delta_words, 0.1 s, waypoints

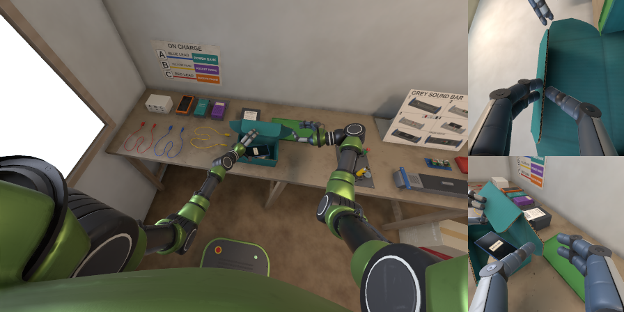R 316 672 558, -52 41 75, 73 -24 64, 34, tips 0 -26 146, 12 25 147, -12 25 147. L 104 704 557, 69 -32 65, 6 92 39, 5, tips 0 7 142, 12 -13 145, -12 -16 146. Base. Camera 874, 0 86 52, 100 0 0

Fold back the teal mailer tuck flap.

R right 0 cw 1 close 1t500500500i500500500m500501500 L left 3 down 16 near 14 tipaway 0 open 7t500508501i500495500m500498499 B500500500
